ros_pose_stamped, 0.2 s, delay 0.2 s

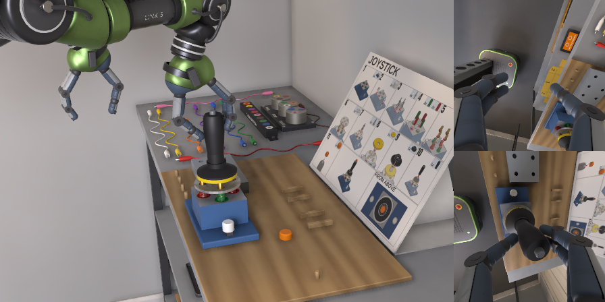R 597 134 209, 30 1 -95, 95 5 30, 35, tips 0 -26 145, 12 24 146, -12 27 147. L 384 370 201, -7 -2 -100, 98 17 -7, 68, tips 0 43 145, 12 -42 146, -12 -42 147. Base. Camera 388 -939 601, 20 91 -37, 97 -24 -6
right_pose: {position: {x: 0.5969, y: 0.1343, z: 0.2093}, orientation: {x: 0.682, y: 0.715, z: 0.109, w: 0.105}}
right_gripper: {position: 0.0348}
right_thumb: {thumb_x: 0.0000, thumb_y: -0.0261, thumb_z: 0.1448}
right_index: {index_x: 0.0115, index_y: 0.0242, index_z: 0.1465}
right_middle: {middle_x: -0.0115, middle_y: 0.0273, middle_z: 0.1473}
left_pose: {position: {x: 0.3842, y: 0.3704, z: 0.2009}, orientation: {x: -0.643, y: -0.765, z: 0.027, w: 0.021}}
left_gripper: {position: 0.0678}
left_thumb: {thumb_x: 0.0000, thumb_y: 0.0431, thumb_z: 0.1451}
left_index: {index_x: 0.0115, index_y: -0.0420, index_z: 0.1465}
left_middle: {middle_x: -0.0115, middle_y: -0.0416, middle_z: 0.1465}
base: {forward: 0.0000, left: 0.0000, turn_left: 0.000}

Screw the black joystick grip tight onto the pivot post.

right_pose: {position: {x: 0.5977, y: 0.1326, z: 0.2096}, orientation: {x: 0.682, y: 0.716, z: 0.108, w: 0.105}}
right_gripper: {position: 0.0424}
right_thumb: {thumb_x: 0.0000, thumb_y: -0.0301, thumb_z: 0.1447}
right_index: {index_x: 0.0115, index_y: 0.0282, index_z: 0.1465}
right_middle: {middle_x: -0.0115, middle_y: 0.0313, middle_z: 0.1473}
left_pose: {position: {x: 0.3844, y: 0.3702, z: 0.2009}, orientation: {x: -0.643, y: -0.765, z: 0.028, w: 0.021}}
left_gripper: {position: 0.0683}
left_thumb: {thumb_x: 0.0000, thumb_y: 0.0436, thumb_z: 0.1451}
left_index: {index_x: 0.0115, index_y: -0.0423, index_z: 0.1465}
left_middle: {middle_x: -0.0115, middle_y: -0.0424, middle_z: 0.1465}
base: {forward: -0.0001, left: 0.0000, turn_left: 0.000}
